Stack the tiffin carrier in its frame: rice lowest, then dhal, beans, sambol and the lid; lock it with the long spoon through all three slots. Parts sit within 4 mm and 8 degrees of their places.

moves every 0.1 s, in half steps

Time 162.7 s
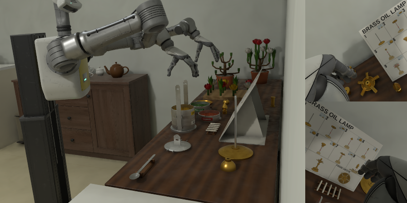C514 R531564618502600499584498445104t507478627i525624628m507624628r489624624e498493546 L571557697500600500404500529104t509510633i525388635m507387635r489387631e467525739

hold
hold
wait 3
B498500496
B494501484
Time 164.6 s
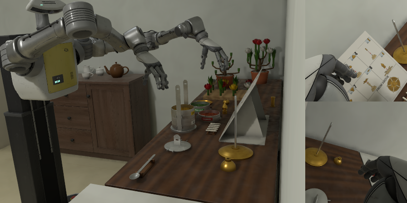C514 R498564565501600498554498416104t507478627i525624628m507624628r489624624e439494513 L567557621500600500424500565104t509510633i525388635m507387635r489387631e489525702

hold
hold
hold
hold
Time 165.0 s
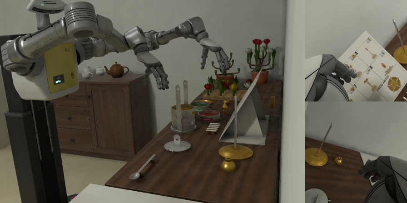C514 R498564566501600498554498416104t507478627i525624628m507624628r489624624e439493513 L567557622500600500424500565104t509510633i525388635m507387635r489387631e489525702

hold
hold
Li500499500
Lt499505498i500493497m500496498r500499500
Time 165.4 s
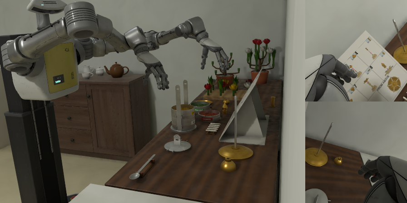C514 R498564566501600498554498416104t507478627i525624628m507624628r489624624e439493513 L567557622500600500424500565104t509510633i525387635m507387635r489387631e489525702

Lt498515493i500482490m500489494r500492496
L496496499t497523488i500475483m500481488r500481488
Lt498523485i500476480m500476481r500475481
Li500486485m500484486
